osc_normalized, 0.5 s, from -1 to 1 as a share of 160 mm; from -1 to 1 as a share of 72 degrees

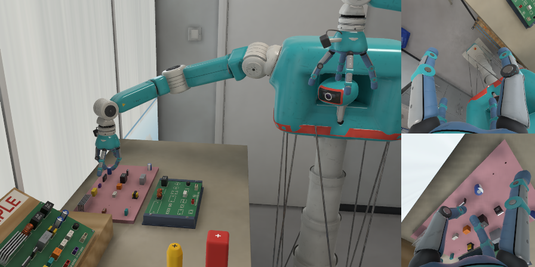R 168 -777 911, 7 0 -100, -9 100 0, 13, tips 0 -13 123, 93 0 111, 0 13 123, -96 0 108. L 352 -56 1303, 0 0 -100, 0 -100 0, 126, tips 0 73 123, 73 0 123, 0 -73 123, -73 0 123. Base. Camera 1318 -225 1512, -92 -17 -35, -19 98 2

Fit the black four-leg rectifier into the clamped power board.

[-0.003, 0.000, 0.001, 0.000, 0.000, 0.000, 0.79, 0.000, 0.000, 0.000, 0.000, 0.000, 0.000, 0.000, 0.000, 0.000, 0.000, 0.000, 0.000, -0.010, 0.000, 0.003, 0.000, 0.000, 0.000, -1.00, 0.000, 0.000, 0.000, 0.000, 0.000, 0.000, 0.000, 0.000, 0.000, 0.000, 0.000, 0.000, 0.089, 0.000, 0.000]
